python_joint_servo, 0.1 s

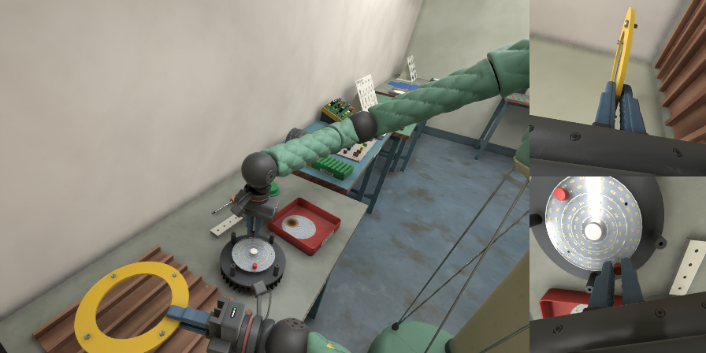R joints 50 20 -62 79 51 -93 -24, 839 -36 98, -1 0 -100, 95 -30 -1, 11. L joints 49 45 -79 85 -57 -36 35, 963 273 174, 98 -19 -1, -1 0 -100, 7. Torso joints 885. Base. Camera 841 551 658, -2 -85 -53, -100 -3 9
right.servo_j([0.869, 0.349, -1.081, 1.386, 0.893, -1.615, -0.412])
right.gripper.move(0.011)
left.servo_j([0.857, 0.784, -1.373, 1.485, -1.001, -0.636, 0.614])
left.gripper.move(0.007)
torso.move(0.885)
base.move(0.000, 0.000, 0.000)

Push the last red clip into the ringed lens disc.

right.servo_j([0.873, 0.349, -1.096, 1.376, 0.898, -1.600, -0.411])
right.gripper.move(0.000)
left.servo_j([0.855, 0.783, -1.370, 1.484, -1.016, -0.640, 0.625])
left.gripper.move(0.000)
